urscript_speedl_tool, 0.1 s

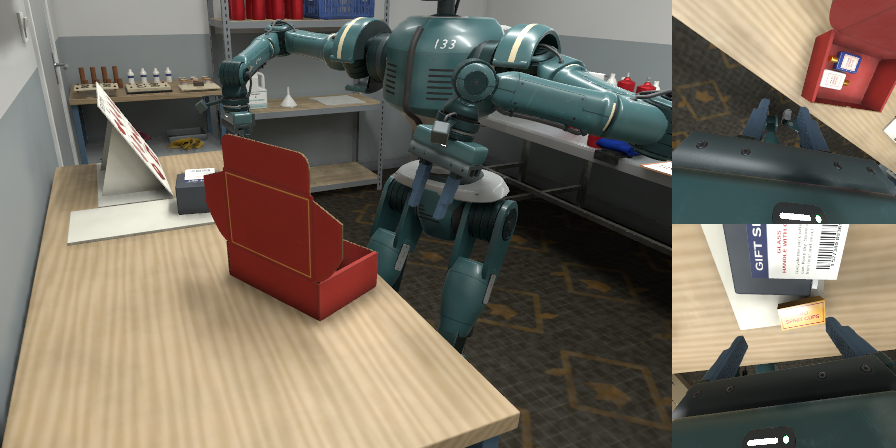R -252 386 1323, -1 100 -1, -46 1 89, 109. L 153 317 806, -26 96 -2, -72 -19 67, 40. Base. Camera 517, 0 40 92, 100 -1 0

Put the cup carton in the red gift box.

speedl(in_tool([-0.015, 0.106, 0.119, 0.00, 0.00, 0.00]), a=5) # right
rq_move(3) # right
speedl(in_tool([0.000, 0.000, 0.000, 0.00, 0.00, 0.00]), a=5) # left
rq_move(162) # left
set_base([0.000, 0.000, 0.00])
